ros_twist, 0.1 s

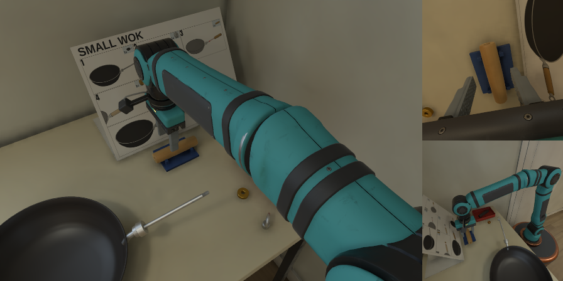R 778 84 76, 0 0 -100, 98 18 0, 55. Camera 247 205 657, 61 -28 -74, -39 -92 3

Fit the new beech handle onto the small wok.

twist: {linear: {x: 0.000, y: -0.002, z: -0.031}, angular: {x: 0.00, y: 0.00, z: 0.00}}
gripper: {position: 0.055}
